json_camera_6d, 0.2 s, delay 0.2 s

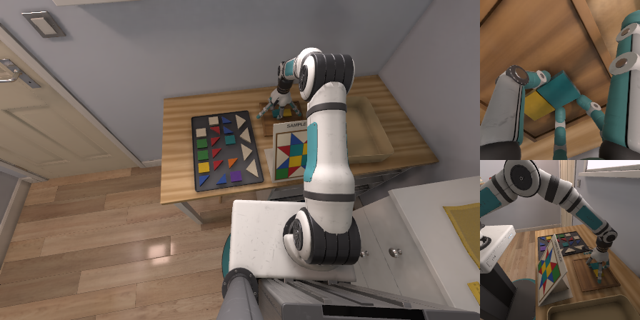R 201 -258 1026, 0 46 89, -7 -89 46, 56, tips 0 -36 147, 109 -36 133, 22 29 147, -20 29 147, -109 -36 133. Base. Camera 818, 0 -46 -89
{"arm": {"position": [0.201, -0.258, 1.026], "rotation": [-0.997, 0.065, -0.033, -0.073, -0.887, 0.457], "gripper": 0.056, "thumb": [0.000, -0.036, 0.147], "index": [0.109, -0.036, 0.133], "middle": [0.022, 0.029, 0.147], "ring": [-0.020, 0.029, 0.147], "little": [-0.109, -0.036, 0.133]}, "base": [0.000, 0.000, 0.000]}

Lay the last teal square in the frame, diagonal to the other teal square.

{"arm": {"position": [0.201, -0.262, 1.018], "rotation": [-0.997, 0.065, -0.033, -0.073, -0.887, 0.457], "gripper": 0.059, "thumb": [0.000, -0.037, 0.147], "index": [0.111, -0.037, 0.130], "middle": [0.022, 0.030, 0.146], "ring": [-0.022, 0.030, 0.147], "little": [-0.111, -0.037, 0.130]}, "base": [0.000, 0.000, 0.000]}
